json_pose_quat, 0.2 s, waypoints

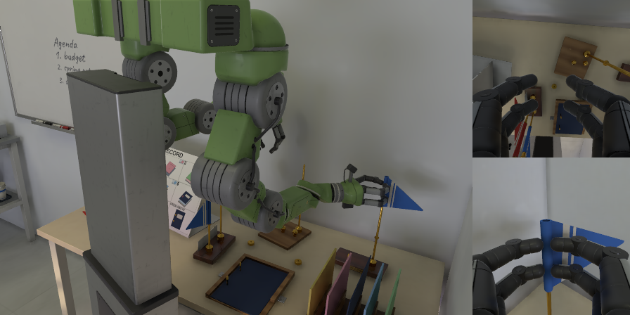R 621 -245 303, 84 -54 0, -54 -84 1, 7, tips 18 -16 130, 18 7 130, -18 7 130, -18 -16 131. L 547 195 334, 0 0 -100, 35 -94 0, 34, tips 18 25 147, 18 -25 146, -18 -25 146, -18 25 146. Base. Camera -428 -737 815, 62 70 -36, 75 -66 2
{"right": {"position": [0.621, -0.245, 0.303], "rotation": [0.201, 0.680, -0.194, 0.678], "gripper": 0.007, "thumb": [0.018, -0.016, 0.130], "index": [0.018, 0.007, 0.130], "middle": [-0.018, 0.007, 0.130], "ring": [-0.018, -0.016, 0.131]}, "left": {"position": [0.547, 0.195, 0.334], "rotation": [0.000, 0.984, 0.180, 0.000], "gripper": 0.034, "thumb": [0.018, 0.025, 0.147], "index": [0.018, -0.025, 0.146], "middle": [-0.018, -0.025, 0.146], "ring": [-0.018, 0.025, 0.146]}, "base": [0.000, 0.000, 0.000]}

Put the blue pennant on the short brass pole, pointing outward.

{"right": {"position": [0.621, -0.244, 0.297], "rotation": [0.200, 0.680, -0.196, 0.677], "gripper": 0.000, "thumb": [0.018, -0.010, 0.127], "index": [0.018, 0.000, 0.126], "middle": [-0.018, -0.001, 0.125], "ring": [-0.019, -0.009, 0.127]}, "left": {"position": [0.548, 0.194, 0.333], "rotation": [0.000, 0.984, 0.180, 0.001], "gripper": 0.035, "thumb": [0.018, 0.025, 0.146], "index": [0.018, -0.025, 0.147], "middle": [-0.018, -0.025, 0.147], "ring": [-0.018, 0.025, 0.147]}}
